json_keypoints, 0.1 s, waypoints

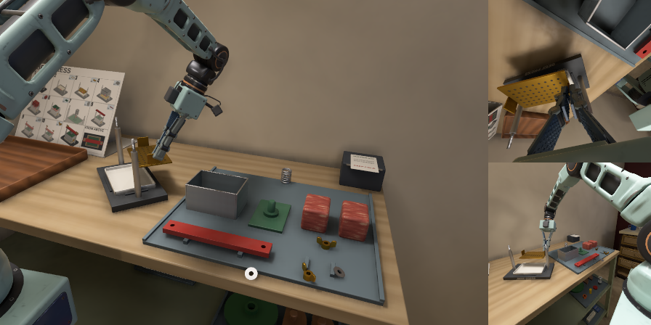R 544 -30 124, -27 41 -87, -81 -59 -2, 3. Base. Camera -173 -371 440, 90 15 -40, 18 -98 5
{"arm": {"points": [576.7, -80.1, 228.3, 553.2, -23.6, 124.4, 534.5, -37.1, 123.8]}, "base": [0.0, 0.0, 0.000]}

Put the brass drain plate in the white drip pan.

{"arm": {"points": [561.8, -48.0, 201.6, 537.1, 8.3, 98.1, 521.1, -3.6, 97.4]}, "base": [0.5, 0.1, 0.000]}
